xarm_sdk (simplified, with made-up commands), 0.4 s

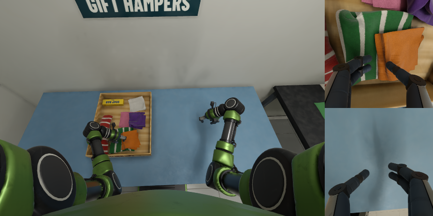R 464 -294 168, 9 0 -100, 0 -100 0, 41, tips 0 -30 146, 12 29 147, -12 29 147. L 371 294 49, 0 -15 -99, 1 -99 15, 30, tips 0 24 145, 12 -23 147, -12 -23 146. Base. Head 0 60. Camera 99 0 984, 49 0 -87, 0 -100 0
right.set_servo_cartesian([463.8, -294.1, 168.4, 179.8, -5.1, 0.1])
right.set_gripper_position(279)
right.move_thumb(0.0, -29.9, 145.5)
right.move_index(11.5, 28.6, 146.8)
right.move_middle(-11.5, 28.7, 147.1)
left.set_servo_cartesian([371.4, 293.9, 48.7, 171.5, 0.0, 0.6])
left.set_gripper_position(205)
left.move_thumb(0.0, 24.1, 145.3)
left.move_index(11.5, -23.4, 146.7)
left.move_middle(-11.5, -23.3, 146.4)
base.move(0.0, 0.0, 0.0)
head.move(0.0, 60.3)

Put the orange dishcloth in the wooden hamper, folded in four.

right.set_servo_cartesian([463.8, -294.1, 168.4, 179.9, -5.1, 0.1])
right.set_gripper_position(281)
right.move_thumb(0.0, -29.3, 145.5)
right.move_index(11.5, 28.8, 146.8)
right.move_middle(-11.5, 28.9, 147.0)
left.set_servo_cartesian([371.8, 301.1, 67.4, 175.8, 0.0, 0.6])
left.set_gripper_position(222)
left.move_thumb(0.0, 25.1, 145.3)
left.move_index(11.5, -23.6, 146.7)
left.move_middle(-11.5, -24.7, 146.4)
base.move(0.0, -0.1, 0.0)
head.move(-0.1, 60.2)
